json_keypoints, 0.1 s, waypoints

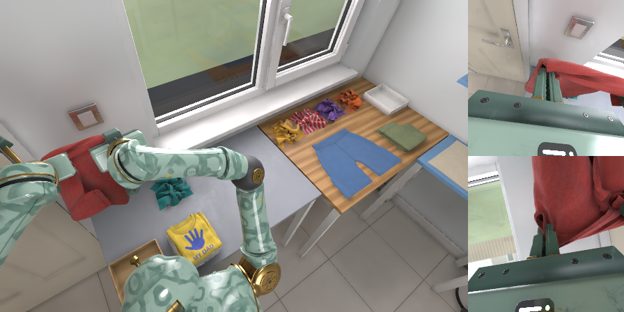R 556 -37 556, 88 9 -47, -10 99 1, 3. L 554 108 547, 76 1 -64, 2 -100 0, 3. Base. Camera 47 -44 1049, 49 -37 -79, -55 -83 5
{"right": {"points": [450.8, -48.6, 612.0, 557.3, -48.7, 555.4, 555.0, -26.0, 555.7]}, "left": {"points": [462.6, 106.1, 624.4, 554.6, 96.2, 547.1, 554.2, 119.2, 547.1]}, "base": [0.0, 0.0, 0.000]}

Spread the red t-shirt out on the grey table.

{"right": {"points": [451.6, -48.4, 613.4, 557.1, -47.5, 555.4, 555.1, -27.2, 555.6]}, "left": {"points": [461.1, 106.3, 624.5, 553.3, 98.0, 547.6, 553.0, 118.0, 547.6]}, "base": [0.0, -1.3, 0.000]}
